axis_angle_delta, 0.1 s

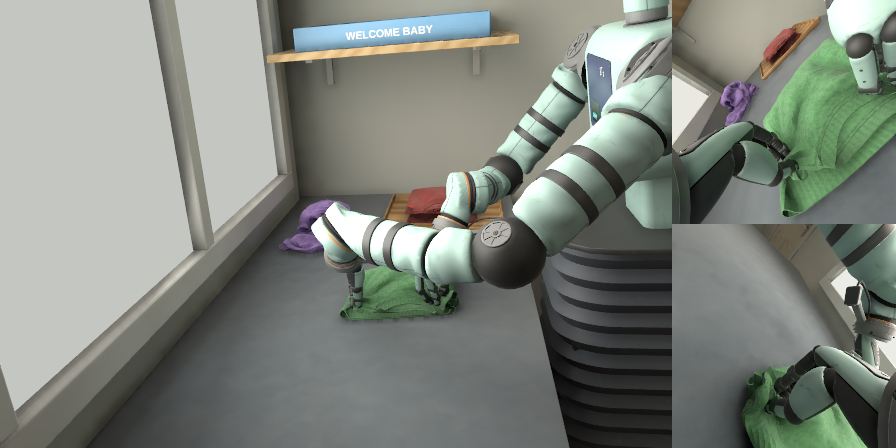R 380 108 797, 0 -1 -100, 71 71 -1, 3, tips 12 22 105, 18 37 104, 3 38 105. L 522 118 796, 0 0 -100, -17 99 0, 0, tips 18 -39 103, 18 -54 104, 6 -40 105. Base. Camera 323 1092 1290, 21 -92 -32, -98 -19 -9

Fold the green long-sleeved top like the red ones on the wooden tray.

right position: 0.2 0.0 -0.2; rotation: 0.80 -0.51 -0.31 0.2; gripper: 0.0; thumb: 0.4 3.1 -1.1; index: -0.3 -1.6 -0.9; middle: 0.2 -0.9 -0.5
left position: 0.0 0.1 0.0; rotation: 0.76 0.65 0.09 0.3; thumb: -0.1 -2.0 -1.1; index: -0.2 1.2 -0.4; middle: -0.2 0.8 -0.4
base: 0.0 0.0 0.0
